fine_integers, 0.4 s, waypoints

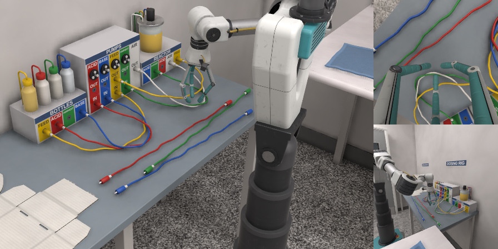R 407 -353 847, 6 -1 -100, 98 17 5, 28, tips 0 -20 199, 18 10 199, -18 10 200. Base. Camera -275 1092 1795, 37 -75 -55, -89 -46 3
40682,-35288,84675,19935,23643,465,2770,0,-2013,19949,1753,1029,19932,-1752,1025,19977,0,0,0

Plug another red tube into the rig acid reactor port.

34980,-36955,83130,23833,20445,36,2863,0,-2060,19941,1840,1008,19998,-1765,965,19983,9,3,-1
